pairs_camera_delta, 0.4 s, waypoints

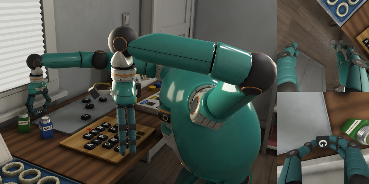R -459 89 1389, -2 95 33, -66 23 -71, 31, tips 0 -24 145, 12 24 146, -12 24 146. L -38 107 759, -2 95 33, -18 -32 93, 126, tips 0 75 145, 12 -74 147, -12 -74 147. Base. Camera 606, 2 -95 -32

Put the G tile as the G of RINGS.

R: position x=+42 y=-37 z=-38 rotation rx=-0.1 ry=+4.9 rz=+1.8 grip=-15 thumb thumb_x=+0 thumb_y=+10 thumb_z=-3 index index_x=+0 index_y=-8 index_z=-2 middle middle_x=+0 middle_y=-7 middle_z=-2 | L: position x=+0 y=+0 z=+0 | base forward=+0 left=+0 turn_left=+0.0
